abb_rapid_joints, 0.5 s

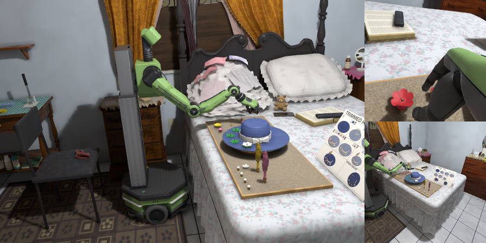R joints 42 5 77 -74 37, 724 -197 110, 24 29 -93, 84 -54 6, 19, tips 15 20 124, 16 66 125, 6 43 72, -10 40 63. Torso joints 534. Base. Camera 139 -2205 872, 5 93 -36, 99 -8 -7
MoveAbsJ [42.0,5.2,76.5,-73.7,37.4], vmax, fine, tool0;
g_MoveTo 19.4;
Set_thumb [15.3,20.4,124.5];
Set_index [15.6,66.5,125.4];
Set_middle [6.3,43.2,71.9];
Set_ring [-9.9,40.5,63.5];
Set_torso [534.0];
Set_base [0.0,0.0,0.0];

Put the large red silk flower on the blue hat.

MoveAbsJ [41.9,5.3,76.9,-74.1,37.5], vmax, fine, tool0;
g_MoveTo 3.1;
Set_thumb [15.3,32.8,124.5];
Set_index [15.6,60.0,125.7];
Set_middle [5.7,43.1,74.6];
Set_ring [-10.0,40.2,66.1];
